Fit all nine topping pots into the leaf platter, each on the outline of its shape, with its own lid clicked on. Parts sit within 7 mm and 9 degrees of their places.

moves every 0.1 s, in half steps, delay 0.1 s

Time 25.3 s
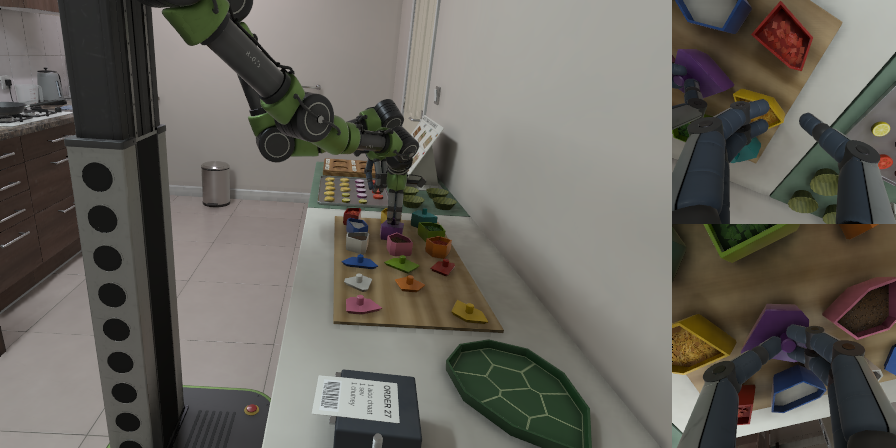C521 R549615566501599489491489401003t500490644i512511646m488510646e483536500 L537601602504599491463510592031t500525646i512476647m488476647e459564571

R496508494t500503499i500496499m500496499 L500496500
R496504494t500501500i500499500m500499500 L500494500
R496502494t500498500i500501500m500502500 L500488500
Rt500497500i500503500m500503500 L498482498
R496502494t500496500i500504500m500504500 L492480498
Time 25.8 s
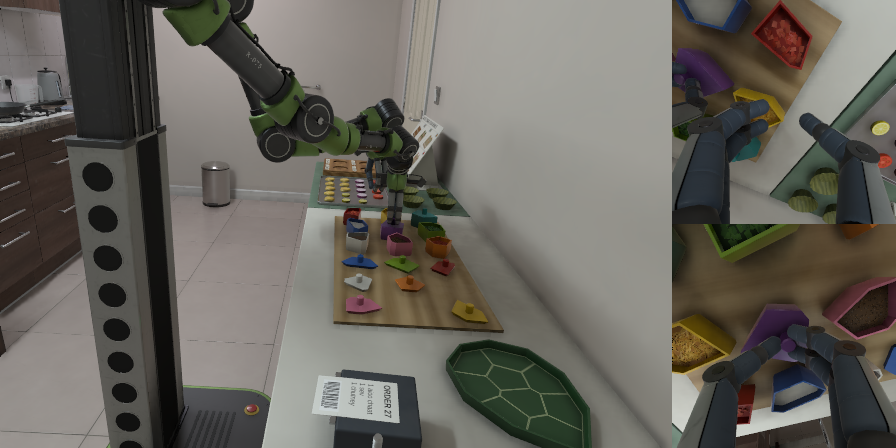C521 R549615566501599489491489401007t500488644i512513646m488511645e483537500 L537600603504599490463510592031t500525646i512476647m488476647e460564571

R496498494t500491500i500509500m500510500 L486484498
R496488494t500487501i500512500m500514501 L476490503
R496474496t500485502i500509500 L468496505500500498500
R496456496t500491502i500504501m500506501 L462498507502500496500
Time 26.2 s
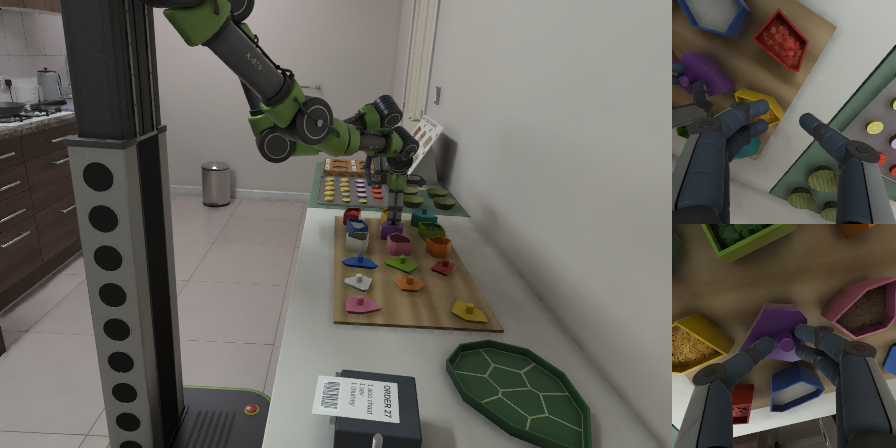C521 R549614565501599489491489401029t500477645i512523646m488523646e482538499 L534598603505599491463511592031t500525646i512476647m488476647e457565571

R494444488500502500500t500498501m500501501 L458498507
R489454464500510500500i500499500m500499500 L462498505
R480472433500520500500t500502500m500499500 L470498503
R471490397500530502500 L480498501500502502500
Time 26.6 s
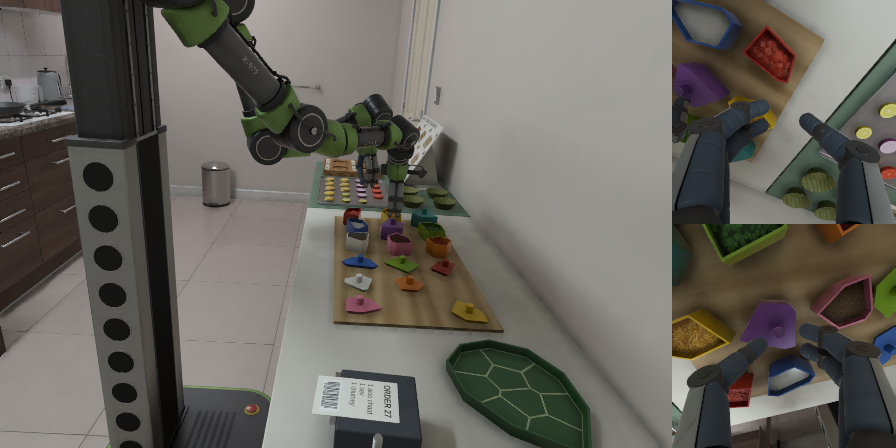C521 R547607561501599489486489402032t500475646i512523647m488524647e478544494 L528598605506599491463511592031t500525646i512476647m488476647e452567570

R464496369500538502500 L490498500498502506500
R458498351500544502500
R456498345500548500500
R454500343500548500500
